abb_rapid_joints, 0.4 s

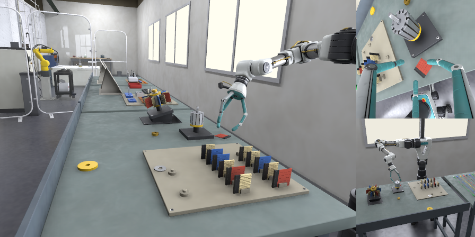R joints 93 112 -108 140 83 -43 172, 401 -388 894, 46 36 -81, -69 -44 -58, 74, tips 0 -43 200, 38 22 200, -37 22 200. Torso joints 342. Base. Camera 809 557 1179, -20 -95 -25, -98 20 4
MoveAbsJ [92.8,111.8,-108.4,139.6,83.0,-43.4,172.1], vmax, fine, tool0;
g_MoveTo 74.0;
Set_thumb [0.0,-43.5,199.7];
Set_index [37.5,21.8,200.1];
Set_middle [-37.4,21.7,199.9];
Set_torso [342.3];
Set_base [0.0,0.0,0.0];

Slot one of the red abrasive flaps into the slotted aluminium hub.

MoveAbsJ [92.5,111.6,-109.1,139.4,82.1,-42.6,172.3], vmax, fine, tool0;
g_MoveTo 74.5;
Set_thumb [0.0,-43.7,199.7];
Set_index [37.7,22.3,200.0];
Set_middle [-37.5,22.2,199.8];
Set_base [0.2,-0.2,0.0];
